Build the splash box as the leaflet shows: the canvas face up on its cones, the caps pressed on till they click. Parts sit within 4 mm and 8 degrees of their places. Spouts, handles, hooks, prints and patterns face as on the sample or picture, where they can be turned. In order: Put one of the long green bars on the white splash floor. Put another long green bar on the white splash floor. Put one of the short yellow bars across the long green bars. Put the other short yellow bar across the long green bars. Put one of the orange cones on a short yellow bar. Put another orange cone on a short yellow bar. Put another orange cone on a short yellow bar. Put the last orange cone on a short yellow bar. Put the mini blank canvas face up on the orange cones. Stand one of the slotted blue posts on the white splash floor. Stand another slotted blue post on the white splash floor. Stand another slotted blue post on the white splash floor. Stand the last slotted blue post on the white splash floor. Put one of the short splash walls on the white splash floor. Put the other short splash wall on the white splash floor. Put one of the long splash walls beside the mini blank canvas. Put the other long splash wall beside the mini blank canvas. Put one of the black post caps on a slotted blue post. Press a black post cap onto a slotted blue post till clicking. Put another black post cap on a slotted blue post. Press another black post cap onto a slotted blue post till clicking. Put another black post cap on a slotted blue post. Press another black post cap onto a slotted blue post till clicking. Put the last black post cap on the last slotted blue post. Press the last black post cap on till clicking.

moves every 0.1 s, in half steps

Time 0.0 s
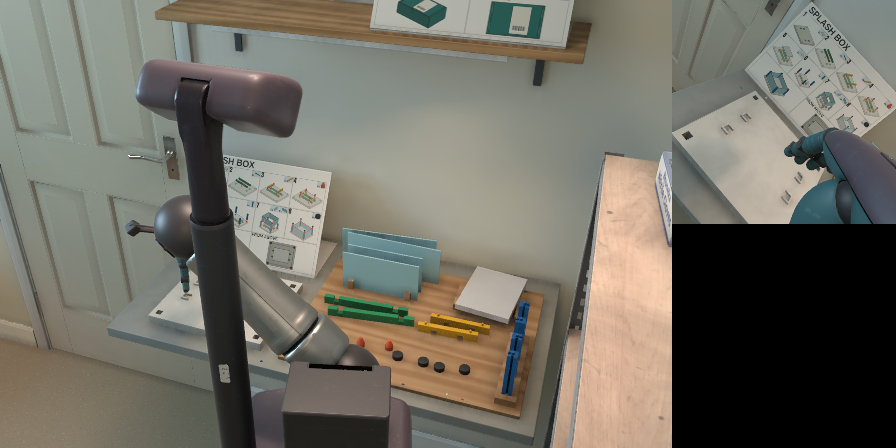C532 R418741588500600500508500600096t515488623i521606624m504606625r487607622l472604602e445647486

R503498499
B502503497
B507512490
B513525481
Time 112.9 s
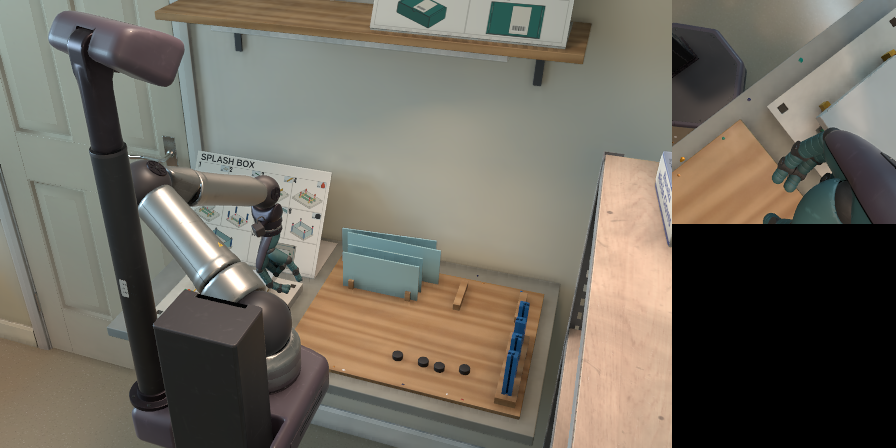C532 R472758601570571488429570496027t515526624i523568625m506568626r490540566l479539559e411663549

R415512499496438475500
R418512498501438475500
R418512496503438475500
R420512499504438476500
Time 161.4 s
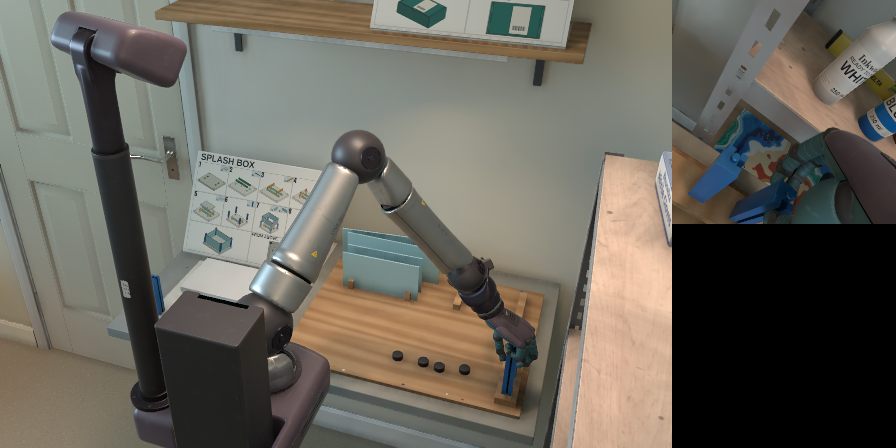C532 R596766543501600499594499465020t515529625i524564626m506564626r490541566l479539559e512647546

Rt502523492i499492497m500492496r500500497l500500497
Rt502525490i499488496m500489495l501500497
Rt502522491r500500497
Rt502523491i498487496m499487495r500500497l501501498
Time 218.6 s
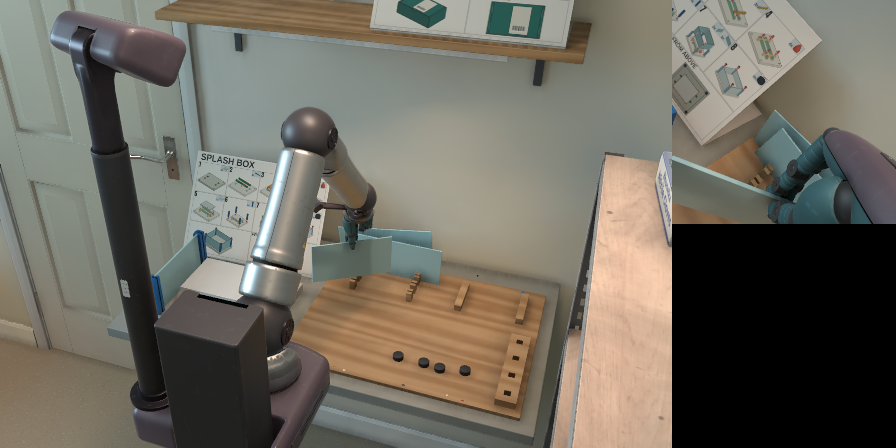C532 R509750633500600505494495600000t514538625i524550625m506554625r490543556l478542551e490636547

R421468471498436499500
R423468472498436499500
R423470472497436501500e497490486
R422470474497436501500t503516494i499498498m500495497
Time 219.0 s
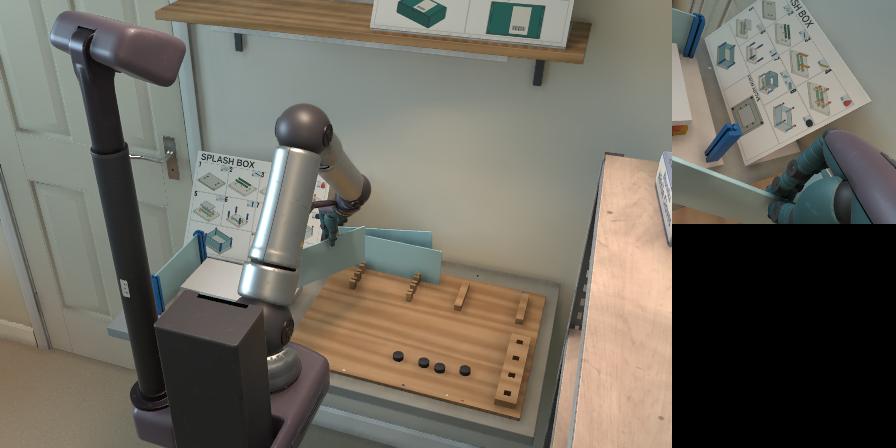C532 R495745629499600503458496591000t514538625i524550625m506554625r490543556l478542551e487633544

R422470474497436501500
R420468473500436500500
R417468472500438500500
R411468470500438500500
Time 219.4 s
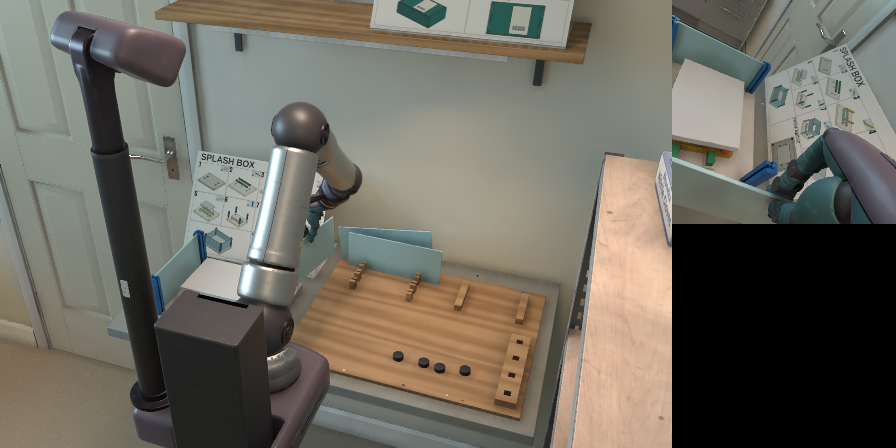C532 R481740625498600502428497569000t514538625i524550625m506554625r490543556l478542551e486632543

R407468469498440499500
R407470469498444499500
R417476472498456499500
R432486477500470500500
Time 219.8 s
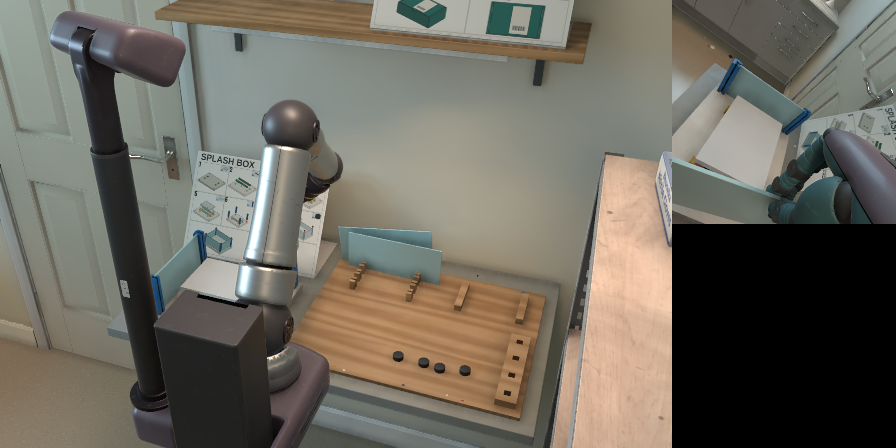C532 R466736620498600501410498543000t514538624i524550625m506554625r490543556l478542551e481630542

R453494483
R474498489499494502500
hold
hold
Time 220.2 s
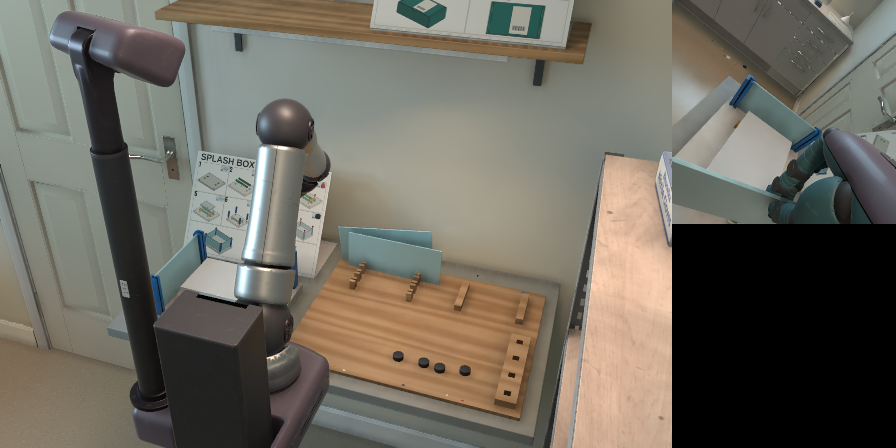C532 R460735618498600501407498536000t514538624i524550625m506554625r490543556l478542551e480630542

hold
R503498497499510502500t504516495
R503498497501522504500
R506498496501530504500e504490482
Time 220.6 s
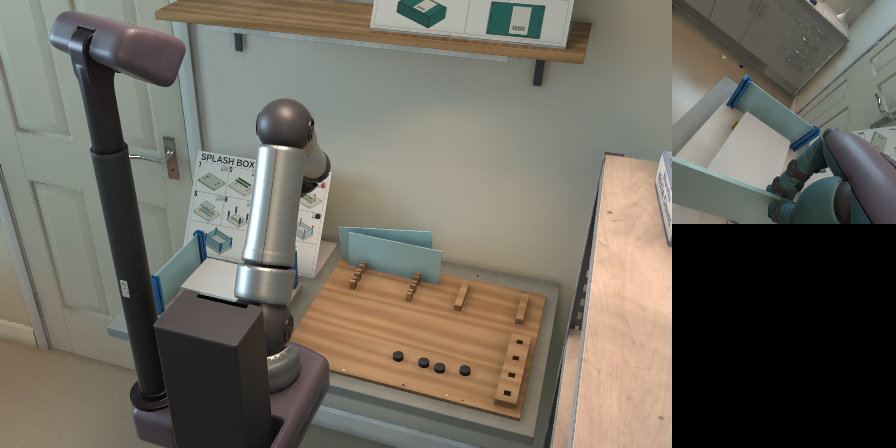C532 R460735618497600500409497541000t514538625i524550625m506554625r490543556l478542551e480630541

R506498496501532504500
R505498498501524503500
hold
hold
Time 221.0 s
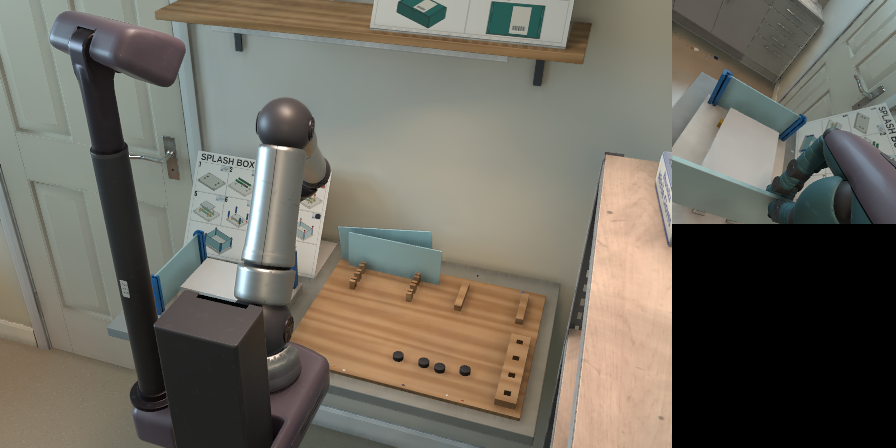C532 R460735618495600501416495554000t514538625i524550626m506554625r490543556l478542551e480628539

R501498496
hold
hold
R501502498498498499500
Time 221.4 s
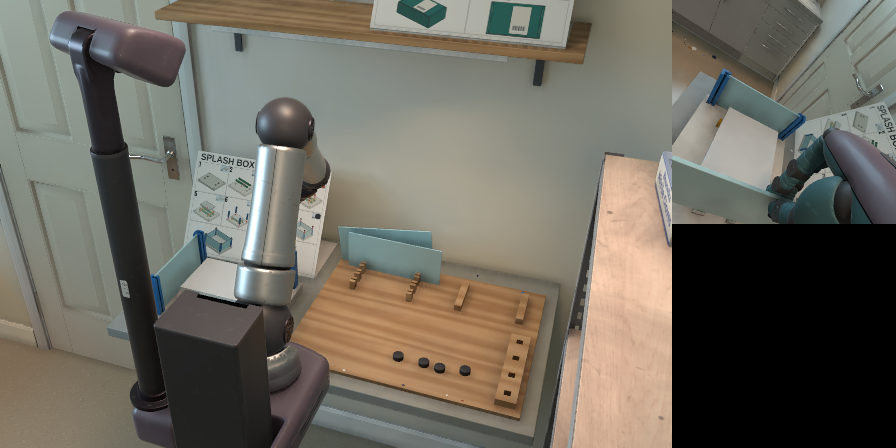C532 R460735618495600501416495554000t514538625i524550626m506554625r490543556l478542551e480628538

R501508498
R501512498
R501512498
R501510496
